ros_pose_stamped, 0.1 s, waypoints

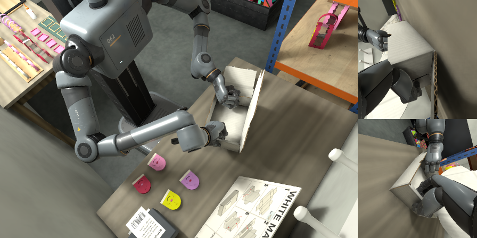R 583 -110 48, 38 4 -92, -19 98 -3, 14, tips 15 32 122, 25 63 123, 6 63 124, -13 42 56. L 569 93 43, 84 34 -42, -36 93 3, 0, tips 17 -36 107, 24 -51 110, 6 -45 63, -14 -43 57. Base. Camera 741 -409 869, -37 32 -87, 82 55 -15
right_pose: {position: {x: 0.5826, y: -0.1098, z: 0.0482}, orientation: {x: -0.099, y: 0.976, z: 0.002, w: 0.194}}
right_gripper: {position: 0.0143}
right_thumb: {thumb_x: 0.0150, thumb_y: 0.0325, thumb_z: 0.1223}
right_index: {index_x: 0.0250, index_y: 0.0633, index_z: 0.1232}
right_middle: {middle_x: 0.0056, middle_y: 0.0632, middle_z: 0.1236}
right_ring: {ring_x: -0.0135, ring_y: 0.0421, ring_z: 0.0563}
left_pose: {position: {x: 0.5685, y: 0.0930, z: 0.0434}, orientation: {x: -0.147, y: 0.828, z: 0.110, w: 0.529}}
left_gripper: {position: 0.0000}
left_thumb: {thumb_x: 0.0168, thumb_y: -0.0361, thumb_z: 0.1074}
left_index: {index_x: 0.0242, index_y: -0.0509, index_z: 0.1105}
left_middle: {middle_x: 0.0056, middle_y: -0.0450, middle_z: 0.0635}
left_ring: {ring_x: -0.0136, ring_y: -0.0431, ring_z: 0.0566}
base: {forward: 0.0000, left: 0.0000, turn_left: 0.000}

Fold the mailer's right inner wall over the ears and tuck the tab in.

right_pose: {position: {x: 0.5856, y: -0.1162, z: 0.0391}, orientation: {x: -0.117, y: 0.972, z: 0.106, w: 0.175}}
right_gripper: {position: 0.0000}
right_thumb: {thumb_x: 0.0201, thumb_y: 0.0597, thumb_z: 0.1109}
right_index: {index_x: 0.0241, index_y: 0.0483, index_z: 0.1186}
right_middle: {middle_x: 0.0056, middle_y: 0.0491, middle_z: 0.1173}
right_ring: {ring_x: -0.0134, ring_y: 0.0421, ring_z: 0.0562}
left_pose: {position: {x: 0.5719, y: 0.0976, z: 0.0302}, orientation: {x: -0.141, y: 0.816, z: 0.117, w: 0.548}}
left_gripper: {position: 0.0005}
left_thumb: {thumb_x: 0.0208, thumb_y: -0.0550, thumb_z: 0.0962}
left_index: {index_x: 0.0233, index_y: -0.0321, index_z: 0.0932}
left_middle: {middle_x: 0.0056, middle_y: -0.0450, middle_z: 0.0641}
left_ring: {ring_x: -0.0135, ring_y: -0.0432, ring_z: 0.0567}
